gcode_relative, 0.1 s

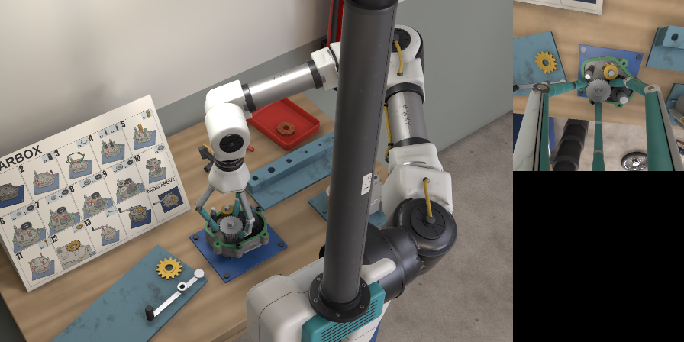R 440 -84 99, 0 0 -100, -35 -94 0, 52, tips 0 -32 199, 28 16 200, -29 16 200. Base. Camera -408 406 1342, 56 -37 -74, -54 -84 1

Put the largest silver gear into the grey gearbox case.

G91 G1 X0.0 Y0.0 Z0.0 A0.0 B0.0 C0.0 S56.9
